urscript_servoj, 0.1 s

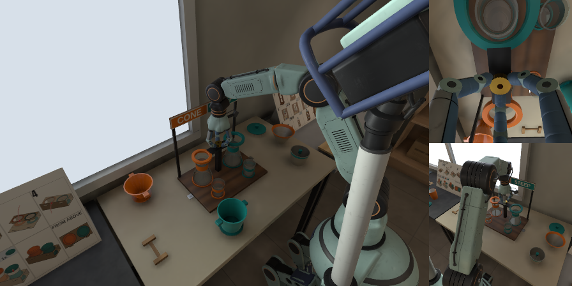R joints -17 20 83 -4 66 -129, 498 150 178, 0 0 -100, -84 54 0, 24, tips 0 -21 145, 18 9 145, -16 9 145. Torso joints 169. Base. Camera -103 675 841, 59 -49 -64, -64 -77 0
servoj([-0.3004, 0.3561, 1.4514, -0.0674, 1.1506, -2.2490])
rq_move(213)
set_thumb([0.000, -0.021, 0.145])
set_index([0.018, 0.009, 0.145])
set_middle([-0.016, 0.009, 0.145])
set_torso([0.169])
set_base([0.000, 0.000, 0.0000])

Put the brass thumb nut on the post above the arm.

servoj([-0.2987, 0.3521, 1.4551, -0.0626, 1.1455, -1.7467])
rq_move(240)
set_thumb([0.000, -0.011, 0.141])
set_index([0.007, 0.002, 0.140])
set_middle([-0.006, 0.002, 0.140])
